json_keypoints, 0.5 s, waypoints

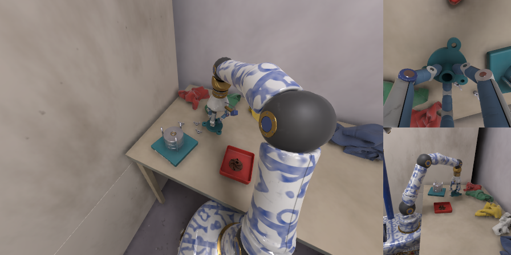R 505 123 87, 1 0 -100, -23 97 0, 21, tips 0 -19 146, 16 9 146, -15 9 146. Base. Camera 19 163 554, 67 10 -73, 15 -99 0
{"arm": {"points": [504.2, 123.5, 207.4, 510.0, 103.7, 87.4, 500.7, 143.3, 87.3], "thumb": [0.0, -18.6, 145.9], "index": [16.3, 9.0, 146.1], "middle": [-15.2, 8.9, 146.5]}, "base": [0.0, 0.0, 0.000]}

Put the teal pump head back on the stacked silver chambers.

{"arm": {"points": [442.1, 219.6, 291.9, 446.8, 207.0, 172.0, 440.4, 231.8, 171.9], "thumb": [0.0, 3.2, 134.1], "index": [-11.2, -6.7, 126.7], "middle": [12.7, -7.2, 126.5]}}
